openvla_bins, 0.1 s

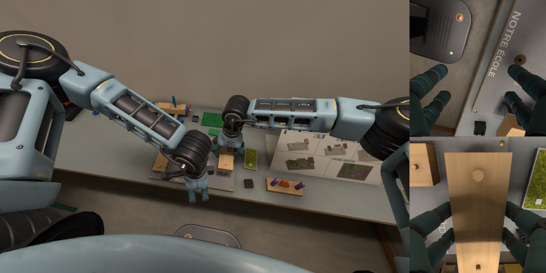R 86 62 577, 0 59 81, 99 13 -9, 47, tips 19 -31 130, 19 32 131, -19 32 131, -19 -31 131. L -24 161 483, 0 59 81, -14 -80 59, 69, tips 19 42 131, 19 -43 131, -19 -43 131, -19 43 131. Base. Camera 586, 0 -59 -80

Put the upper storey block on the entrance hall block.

128 129 129 128 127 127 74 128 128 128 128 128 128 128 128 128 128 128 128 128 128 128 128 128 128 158 128 128 128 128 128 128 128 128 128 128 128 128 128 128 128
